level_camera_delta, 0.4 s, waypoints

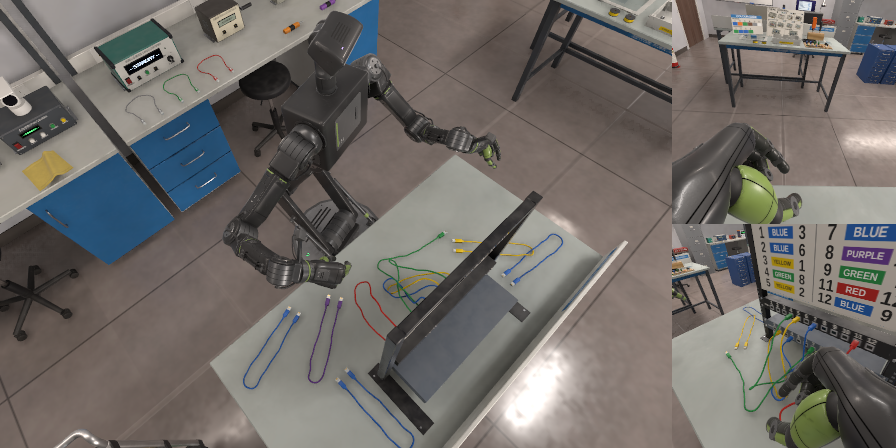R -49 1035 461, 23 77 59, 93 1 -38, 14, tips 15 26 124, 15 67 125, 6 44 74, -10 40 66, -22 39 60. L 519 1108 875, 55 76 -35, -53 0 -85, 14, tips 15 -26 124, 15 -67 125, 6 -44 74, -10 -40 66, -21 -39 60. Base. Camera 1322, -5 87 49, 100 6 0

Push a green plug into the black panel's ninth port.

R499501499500500500501t500500500i499500500m500500499r500500500l500500500 L499500499500500500501t500501500i499500500m500500499r500500499l500500499 B501515506
